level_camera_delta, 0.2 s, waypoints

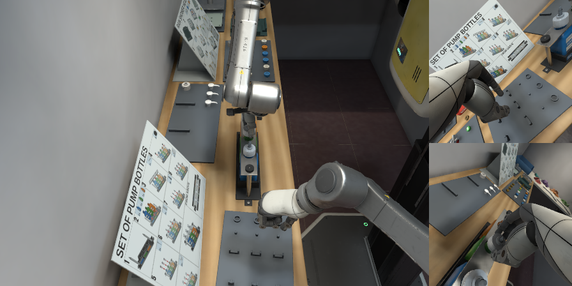R 82 748 815, 0 100 1, -6 0 100, 29, tips 15 28 134, 25 74 135, 7 73 134, -11 47 60. L 119 747 473, 0 100 0, 95 0 -30, 12, tips 15 -31 134, 16 -71 136, 7 -47 80, -11 -44 71. Base. Camera 1760, -3 70 71, 100 4 0

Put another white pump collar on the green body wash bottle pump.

R500504500500500500485t499512497i499493498m500496499r500500500 L500500500500500500499t500500500i500501500m500500500r500500500 B500500500
